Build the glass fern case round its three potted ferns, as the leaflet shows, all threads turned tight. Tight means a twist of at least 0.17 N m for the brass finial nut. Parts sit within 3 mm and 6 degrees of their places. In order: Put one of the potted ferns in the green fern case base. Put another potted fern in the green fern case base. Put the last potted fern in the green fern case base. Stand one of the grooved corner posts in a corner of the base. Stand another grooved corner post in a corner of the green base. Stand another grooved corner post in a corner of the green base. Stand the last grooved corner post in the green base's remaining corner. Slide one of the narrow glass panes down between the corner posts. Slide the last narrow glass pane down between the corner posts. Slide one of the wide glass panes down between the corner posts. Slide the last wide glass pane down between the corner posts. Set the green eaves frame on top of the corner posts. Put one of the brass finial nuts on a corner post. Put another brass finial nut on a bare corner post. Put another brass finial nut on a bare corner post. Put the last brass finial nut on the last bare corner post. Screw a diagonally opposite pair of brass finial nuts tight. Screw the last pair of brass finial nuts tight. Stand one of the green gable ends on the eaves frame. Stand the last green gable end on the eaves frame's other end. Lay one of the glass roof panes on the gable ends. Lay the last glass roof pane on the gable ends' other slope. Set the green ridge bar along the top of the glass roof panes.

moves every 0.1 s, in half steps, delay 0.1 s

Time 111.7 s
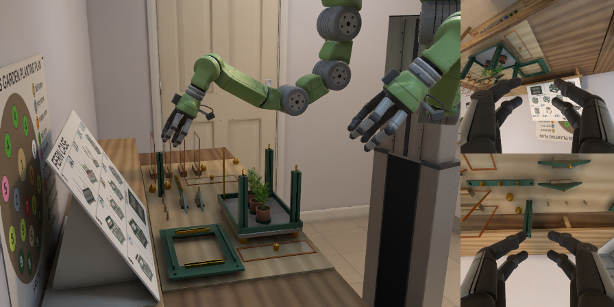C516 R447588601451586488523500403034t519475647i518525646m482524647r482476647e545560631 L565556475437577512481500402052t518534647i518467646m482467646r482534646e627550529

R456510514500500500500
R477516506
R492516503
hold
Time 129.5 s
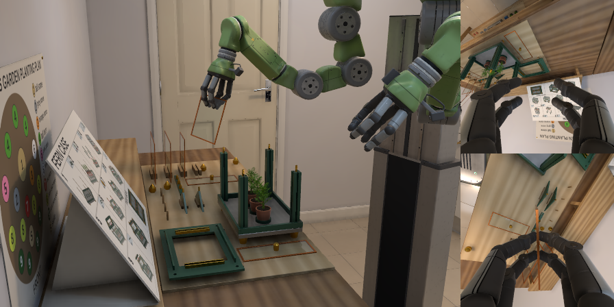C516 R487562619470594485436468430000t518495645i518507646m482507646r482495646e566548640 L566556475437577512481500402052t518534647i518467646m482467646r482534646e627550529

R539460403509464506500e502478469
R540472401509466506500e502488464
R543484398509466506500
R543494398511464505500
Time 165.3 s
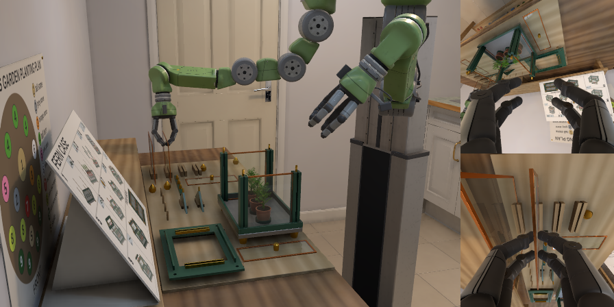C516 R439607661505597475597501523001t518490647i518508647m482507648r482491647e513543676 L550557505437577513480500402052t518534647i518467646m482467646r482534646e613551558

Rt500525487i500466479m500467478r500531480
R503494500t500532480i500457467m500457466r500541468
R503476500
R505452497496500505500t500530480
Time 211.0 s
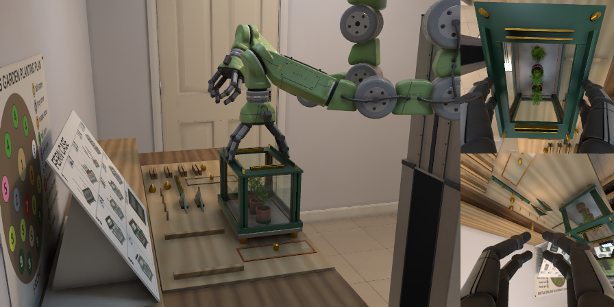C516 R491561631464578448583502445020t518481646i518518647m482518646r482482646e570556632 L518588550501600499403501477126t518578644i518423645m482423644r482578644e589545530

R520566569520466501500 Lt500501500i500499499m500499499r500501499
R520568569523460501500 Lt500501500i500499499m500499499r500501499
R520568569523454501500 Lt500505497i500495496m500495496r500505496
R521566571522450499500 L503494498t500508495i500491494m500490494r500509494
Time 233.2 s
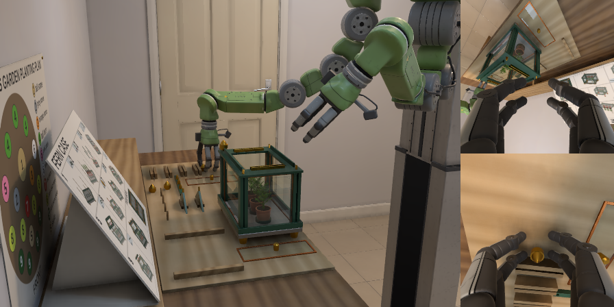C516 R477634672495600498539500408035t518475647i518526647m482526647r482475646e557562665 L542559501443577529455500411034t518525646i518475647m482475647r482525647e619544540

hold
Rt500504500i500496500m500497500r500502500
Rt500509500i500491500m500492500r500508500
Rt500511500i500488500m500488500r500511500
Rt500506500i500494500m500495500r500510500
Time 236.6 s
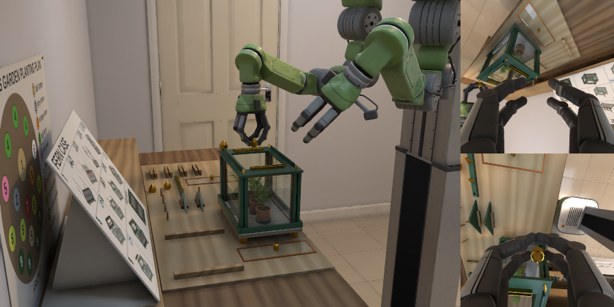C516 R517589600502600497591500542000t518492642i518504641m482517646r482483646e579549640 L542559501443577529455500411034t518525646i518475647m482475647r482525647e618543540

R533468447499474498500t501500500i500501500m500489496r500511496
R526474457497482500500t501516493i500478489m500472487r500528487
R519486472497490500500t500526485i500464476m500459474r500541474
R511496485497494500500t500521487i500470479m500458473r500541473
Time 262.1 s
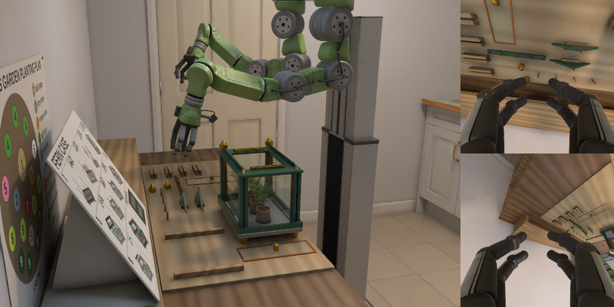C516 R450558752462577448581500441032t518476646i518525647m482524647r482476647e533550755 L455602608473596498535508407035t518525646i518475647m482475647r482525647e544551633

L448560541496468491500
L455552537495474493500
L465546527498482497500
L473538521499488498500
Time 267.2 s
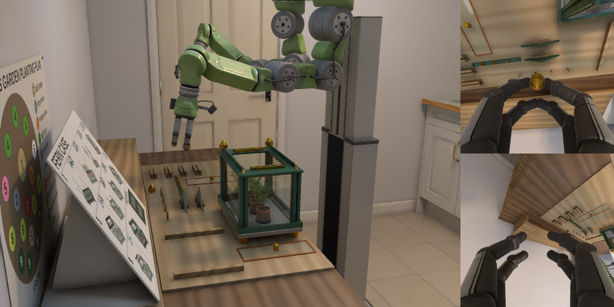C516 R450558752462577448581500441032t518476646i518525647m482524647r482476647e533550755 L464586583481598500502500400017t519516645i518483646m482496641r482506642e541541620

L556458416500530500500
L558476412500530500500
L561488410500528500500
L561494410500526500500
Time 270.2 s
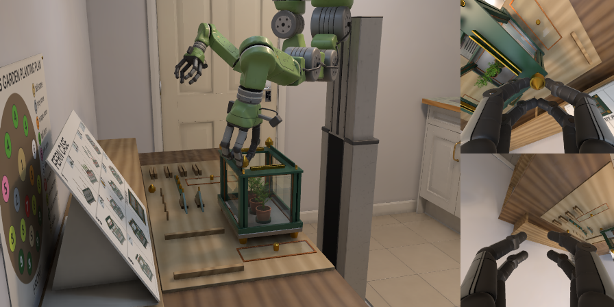C516 R450558752462577448581500441032t518476646i518525647m482524647r482476647e533550755 L503581522482598511448501415018t518517646i518483646m482495642r482507643e551529582

R502496503 Lt500487495i501518493m500506497r500493497
hold
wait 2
L502500503i501518493
L501504504499500498500i501518493
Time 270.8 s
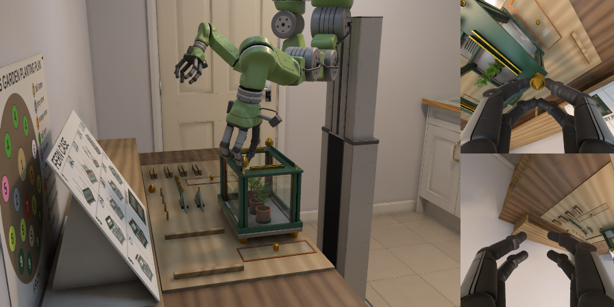C516 R450558752462577448581500441032t518476646i518525647m482524647r482476647e532550755 L503581522482598511448501415018t518517646i518483646m482495642r482507643e551529582

L500504503i501518493
L500504503i501518493
L500506503
L502510503
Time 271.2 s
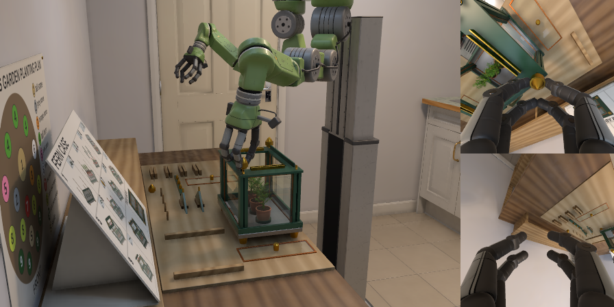C516 R450558752462577448581500441032t518476646i518525647m482524647r482476647e532550755 L503583522483598511448501415018t518517646i518483646m482495642r482507643e551530582

L502510503
L502508503498502501500
L502504503498510501500
L505500507500522500500
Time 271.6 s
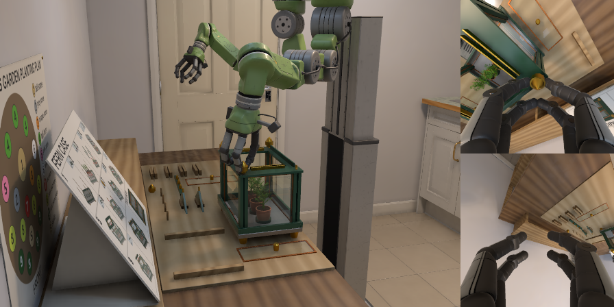C516 R450558752462577448581500441032t518476646i518525647m482524647r482476647e532550755 L503585522483598511447500415018t518517646i518483646m482495642r482507643e551532583

R501500502 L505500507500536500500t500485494i501522491m500510495r500490495
L506500508500546500500t500482492i501525488m500513493r500486492
L507500507500554500500t500480491i501529486m500516491r500483491
L509500506500562500500t500481491i501527487m500514492r500485492
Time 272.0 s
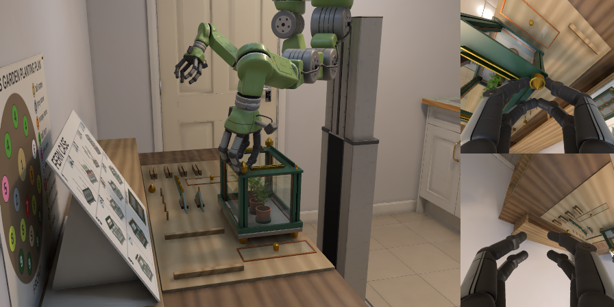C516 R450558752462577448581500441032t518476646i518525647m482524647r482476647e532550755 L504585523487598515425500434018t519516646i518483646m482495642r482506642e549530581

L510500507500564500500t500480491i501529486m500516491r500483491
L509500506500562500500t500478489i501532483m500519489r500480488
L510500503500558500500t500480491i501529486m500516491r500483491
L510500503500550500500t500478489i501533483m500520489r500480488
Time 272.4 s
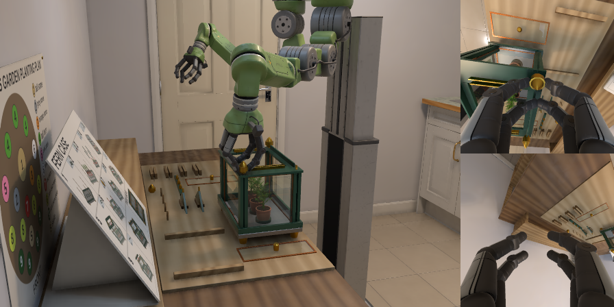C516 R450558752462577448581500441032t518476646i518525647m482524647r482476647e532550755 L505585524494598519405500470017t519516646i518483646m482496642r482506642e547528579

L507500503500530500500t500475487i501536479m500523485r500476485
Lt499474486i501538478m500524484r500475484
Li501538478
Li501538478
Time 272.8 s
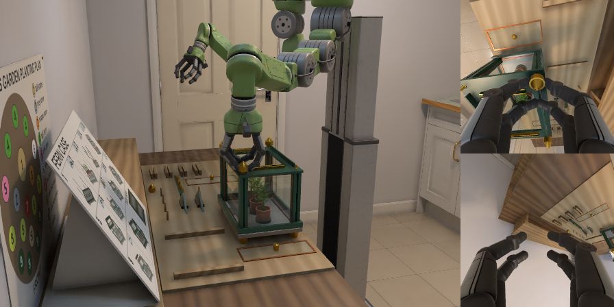C516 R450558752462577448581500441032t518476646i518525647m482524647r482476647e532550755 L507585524499598520400500494017t518516645i518483646m482496641r482506642e546533578

Lt500480491i501530485m500519489r500480489
Lt500493498i500511497m500507497r500493497
Lt500501500i500500501m500499500r500501500
Lt500501500i500499500m500499500
Lt500501500i500499500m500499500r500501500
Lt500502500i500498500m500498500r500502500
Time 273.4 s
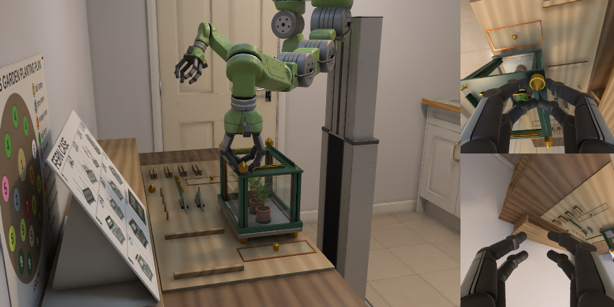C516 R450558752462577448581500441032t518476646i518525647m482524647r482476647e532550755 L507586524499598520400500494021t518518646i518481647m482494642r482508643e546533578

Lt500506500i500495500m500492501r500508501
Lt500507500i500494500m500487503r500511502
Lt500504500i500497499m500487503r500511502
L502496503i500499500m500490503r500508503
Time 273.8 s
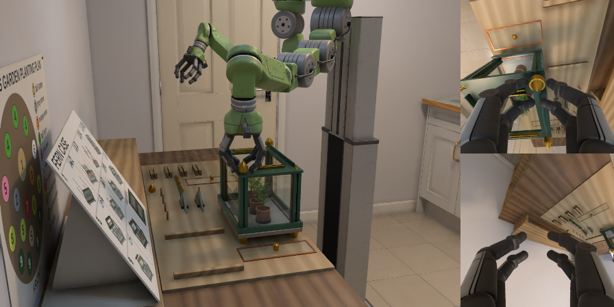C516 R450558752462577448581500441032t518476646i518525647m482524647r482476647e532550755 L507586524499598520400500494033t518524646i518476647m482485644r482516644e546533578

Lr500505502
Lm500497501r500503501
Lr500502500
Lm500499500
L502496503m500499500
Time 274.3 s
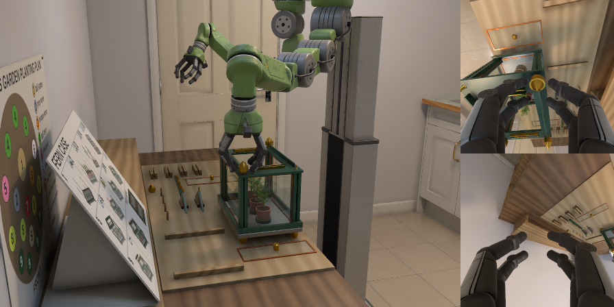C516 R450558752462577448581500441032t518476646i518525647m482524647r482476647e532550755 L507586524499598520400500494033t518525646i518476647m482477646r482523646e546533578

L502492503
L502486503
L502484503
L502484503
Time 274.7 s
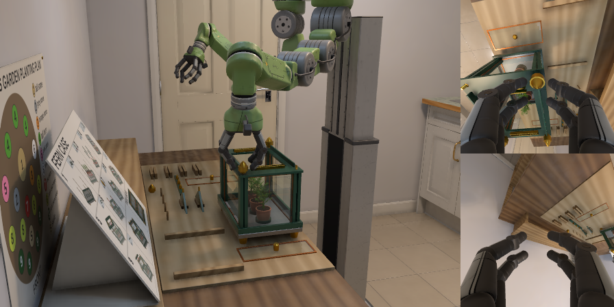C516 R450558752462577448581500441032t518476646i518525647m482524647r482476647e532550755 L507584524499598520400500494033t518525646i518476647m482476646r482524646e546532578

L502476503
L502468503
L501464504
L501466504
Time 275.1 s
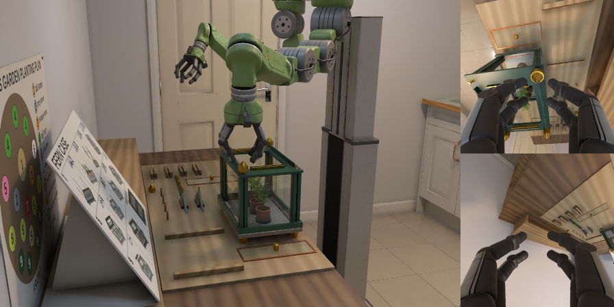C516 R450558752462577448581500441032t518476646i518525647m482524647r482476647e532550755 L506578524499598520400500493033t518525646i518476647m482476646r482524646e546528577

L502470503
L502478503
L502488503
hold
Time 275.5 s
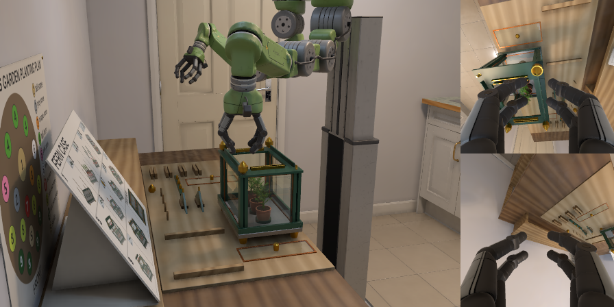C516 R450558752462577448581500441032t518476646i518525647m482524647r482476647e532550755 L506574524499598520400500494033t518525646i518476647m482476646r482524646e546525577

hold
B499502495
B495509482
B491518465
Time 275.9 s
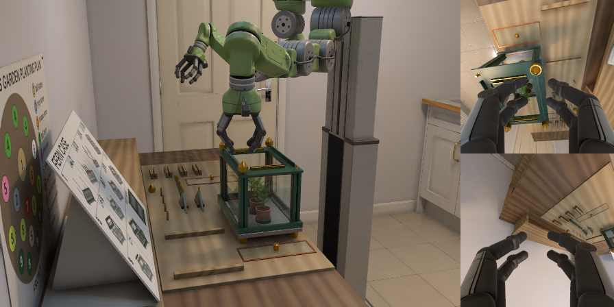C516 R452558754461577449579500439032t518476646i518525647m482524647r482476647e535550755 L503574525499598520400500496033t518525646i518476647m482476646r482524646e544525577

L507498500 B487525450
B485530441
B484531440
B486528446
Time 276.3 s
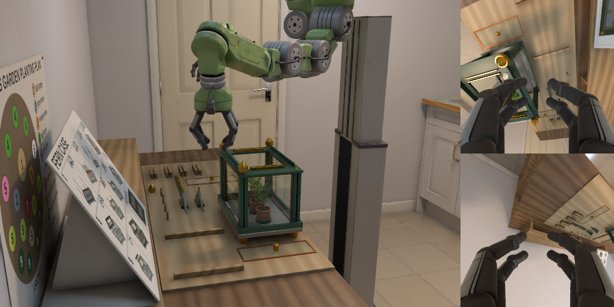C516 R469558765454577455570500428032t518476646i518525647m482524647r482476647e549550754 L487573530502598520401500510033t518525646i518476647m482476646r482524646e536525576

B489521458
B494512475
hold
hold
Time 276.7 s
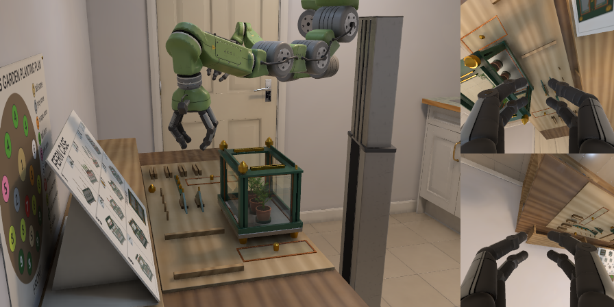C516 R483558769449577461562501421032t518476646i518525647m482524647r482476647e563550751 L476574534504598520402500521033t518525646i518476647m482476646r482524646e528525576

hold
hold
hold
hold
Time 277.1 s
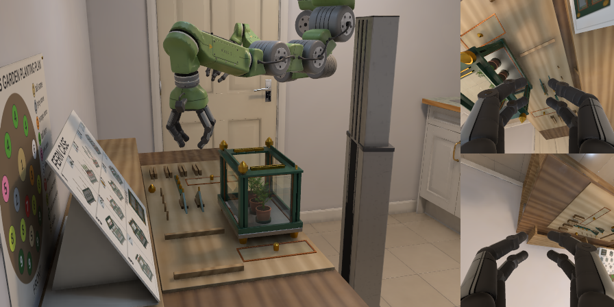C516 R482558771449577460562500421032t518476646i518525647m482524647r482476647e563550751 L476573536504598520402500521033t518525646i518476647m482476646r482524646e528525576

hold
hold
hold
hold
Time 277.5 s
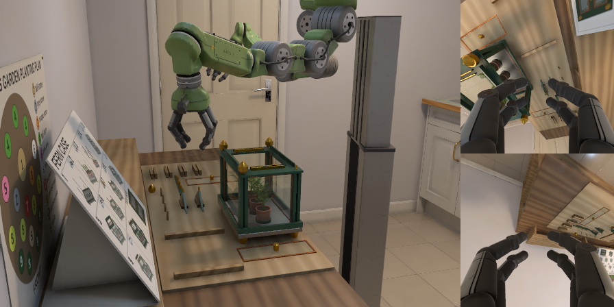C516 R482558770449577461562500421032t518476646i518525647m482524647r482476647e563550751 L476574535504598520402500520033t518525646i518476647m482476646r482524646e528525576

hold
hold
hold
hold
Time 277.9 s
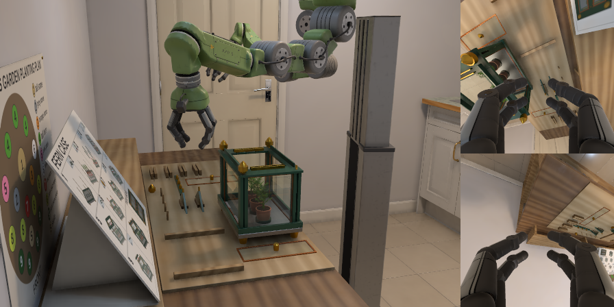C516 R482558770449577460562500421032t518476646i518525647m482524647r482476647e563550751 L476574535504598520402500521033t518525646i518476647m482476646r482524646e528525576

hold
hold
L493506522499492498500t500501500i500499500m500498500r500502500
L484518543498480497500
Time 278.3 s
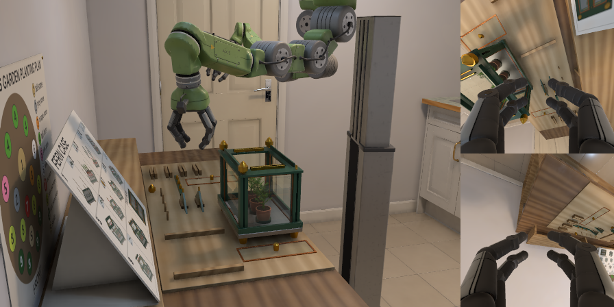C516 R482558770449577461562500421032t518476646i518525647m482524647r482476647e563550751 L475574536504598520402501518033t518525646i518476647m482476646r482524646e528525577

L473532566495466496500
L468540579494454495500
L466544583493446493500
L465542581493442493500
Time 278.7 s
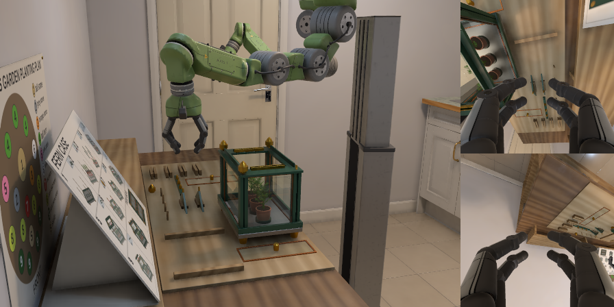C516 R482558770449577461562500421032t518476646i518525647m482524647r482476647e563550751 L469582550503599517400504491035t518525646i518475647m482475646r482526646e527532585

L467540575493440493500
L471538570494438495500
L471538567495438496500
L473536566495440496500
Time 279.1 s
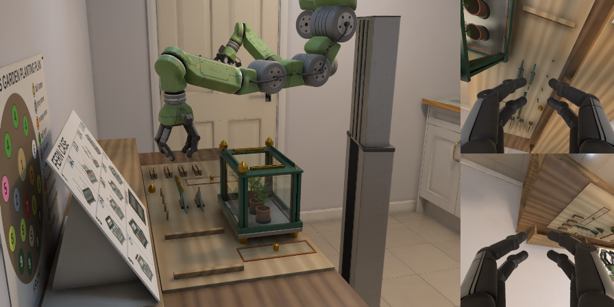C516 R482558770449577461562500421032t518476646i518525647m482524647r482476647e563550751 L462591565501599512415507447035t518525646i518475647m482474646r482526646e527539596

L473536566495440496500
L473534566493438497500
L472536564494438499500
L470536565494440499500
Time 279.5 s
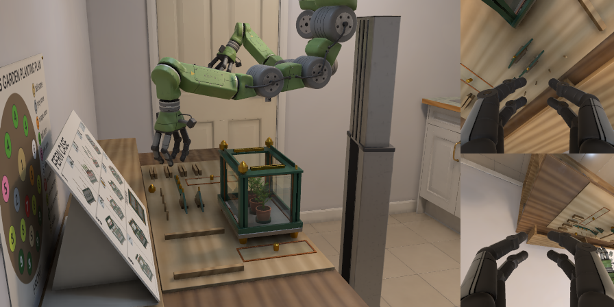C516 R482558770449577461562500421032t518476646i518525647m482524647r482476647e563550751 L454600581499600507453505412035t518525646i518475647m482474646r482526646e526545607

L471536567494440499500
L471538570496438501500
L469542574497438502500e485514538
L466542576497440502500
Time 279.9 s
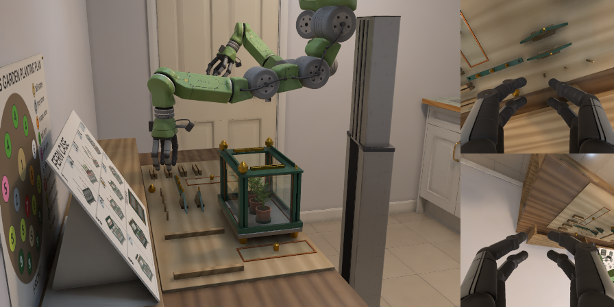C516 R482558770449577460562500421032t518476646i518525647m482524647r482476647e563550751 L447609596497600502498502400035t518525646i518475647m482474646r482526646e523547615

L467542575497448502500
L470536568498456504500
L476532556498466504500
L481526546500478503500
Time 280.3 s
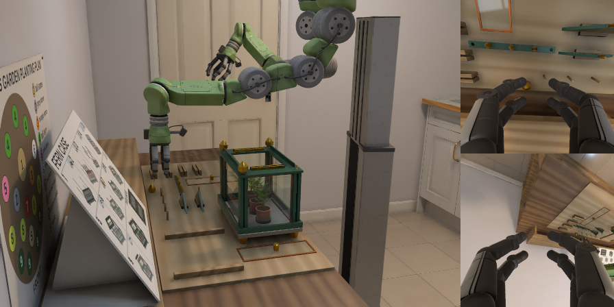C516 R482558771449577460562500421032t518476646i518525647m482524647r482476647e563550751 L440618611496600498531500405035t518525646i518475647m482474646r482526646e519547622

L491524529500488503500
L498522511
L501512502
hold
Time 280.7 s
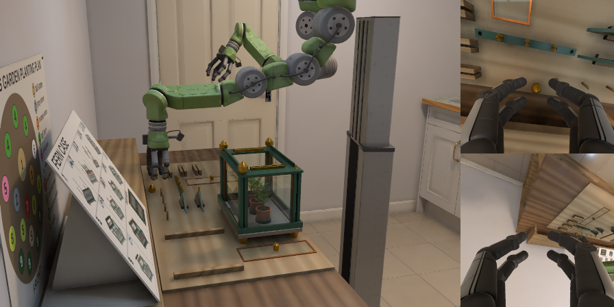C516 R482558771449577460562500421032t518476646i518525647m482524647r482476647e563550751 L438622615495600498536500407035t518525646i518475647m482474646r482526646e517547624

hold
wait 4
L503500498
hold
hold
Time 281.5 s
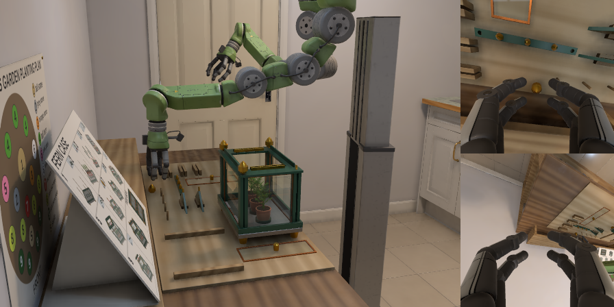C516 R482558771449577460562500421032t518476646i518525647m482524647r482476647e563550751 L438622615495600498536500407035t518525646i518475647m482474646r482526646e517547624

L503498498
hold
L503502500502498499500
L501514504502480499500
